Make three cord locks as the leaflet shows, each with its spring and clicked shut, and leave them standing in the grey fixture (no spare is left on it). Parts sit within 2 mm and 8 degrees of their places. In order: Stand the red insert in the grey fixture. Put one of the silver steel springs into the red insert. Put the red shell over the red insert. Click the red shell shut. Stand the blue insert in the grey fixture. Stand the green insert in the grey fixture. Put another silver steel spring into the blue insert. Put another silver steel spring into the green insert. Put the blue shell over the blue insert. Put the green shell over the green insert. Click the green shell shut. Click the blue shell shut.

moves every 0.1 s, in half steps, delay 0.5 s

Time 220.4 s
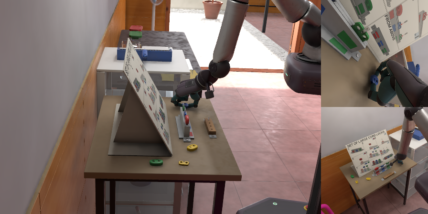C522 R532650626505589545401500511012t518529606i517565608m506545563r490543556l478542551e575516603

Rt500498500m500500506l500498505
Ri499503500m500500506l500499504
Rm500500506r500499505l501499506
Rt500503499i500497500m500500503r500500503l501500503
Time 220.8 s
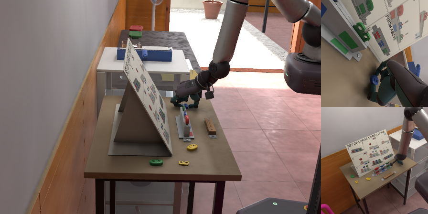C522 R532650625505589545401500511018t517524606i518568607m506545563r490543557l478542551e575516603

Rm500500497r500500499l500500499
Rt500503499i500496499m500500497l500500497
Rt500499501i500500501m500500502r500500502l500500501
Rt500498501i500501501r500500502l500500502
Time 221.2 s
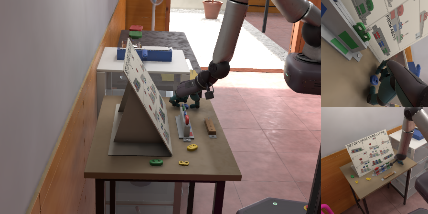C522 R532650625505589545401500511023t517521607i516575607m506544572r490541563l478539556e575516603

R504496501500496503500t499492501i499507501r500500502
R506492500500490506500i499509500r500500501l500500501
R507488501500480508500i499508500
R508486500500470511500i500502500
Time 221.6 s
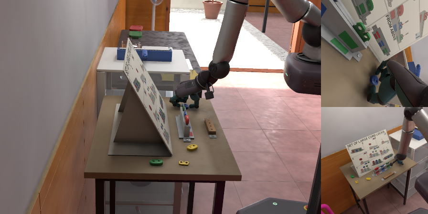C522 R532651625505589545401500511019t517524606i517571607m506544571r490540563l478539557e575516603

R510486499499462516500i500499500
R513488496496456516500i500498500e497500568
R513490496493454516500e499504578
R513490496492452514500e500506582
